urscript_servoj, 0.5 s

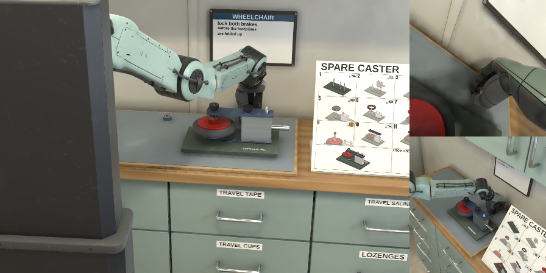R joints 28 49 37 19 -53 -33, 792 -302 933, 0 0 -100, 100 -4 0, 18, tips 19 36 148, 31 72 151, 8 74 150, -14 52 68. Torso joints 748. Base. Camera -1099 -354 1788, 90 8 -43, 9 -100 0
servoj([0.4949, 0.8509, 0.6498, 0.3394, -0.9332, -0.5807])
rq_move(215)
set_thumb([0.019, 0.036, 0.148])
set_index([0.031, 0.072, 0.151])
set_middle([0.008, 0.074, 0.150])
set_ring([-0.014, 0.052, 0.068])
set_torso([0.748])
set_base([0.000, 0.000, 0.0000])

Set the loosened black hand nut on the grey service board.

servoj([0.4950, 0.8514, 0.6471, 0.3392, -0.9319, -0.5814])
rq_move(198)
set_thumb([0.019, 0.031, 0.149])
set_index([0.031, 0.077, 0.151])
set_middle([0.008, 0.079, 0.150])
set_base([0.000, 0.000, 0.0004])
